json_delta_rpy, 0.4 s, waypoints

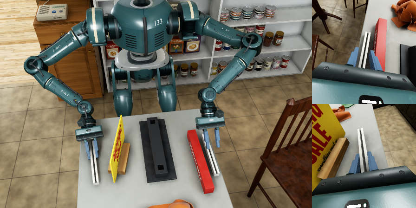R 529 -277 16, 86 8 -50, 9 -100 0, 21. L 583 219 67, 70 2 -71, 1 -100 -2, 32. Base. Camera 1253 -115 1045, -69 10 -72, 15 99 0

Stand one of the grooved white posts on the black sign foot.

{"right": {"position": {"x": 2.7, "y": 0.6, "z": 26.5}, "rotation": {"roll": 4.8, "pitch": -0.6, "yaw": -2.4}, "grip": 0.00}, "left": {"rotation": {"roll": 0.0, "pitch": 0.1, "yaw": 0.0}}}
